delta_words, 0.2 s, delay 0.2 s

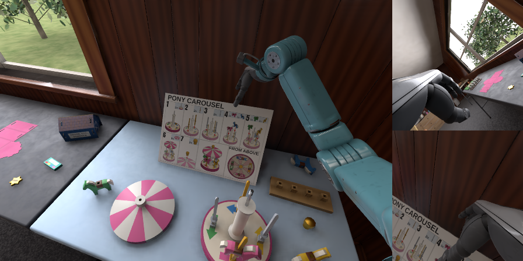R 143 320 554, -37 92 9, 22 -1 97, 70, tips 15 -12 123, 15 102 125, 6 43 74. L -572 382 41, -50 76 41, 59 65 -49, 38, tips 15 -20 125, 21 -74 126, 4 -74 126. Base. Head -22 41. Camera 639, 0 66 75, 100 0 0

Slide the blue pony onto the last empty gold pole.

R right 103 down 9 near 73 tipaway 1 ccw 30 tipright 19 open 1t500500500i500504498m500500500 L right 0t500500500i500500500m500500500 B500500500
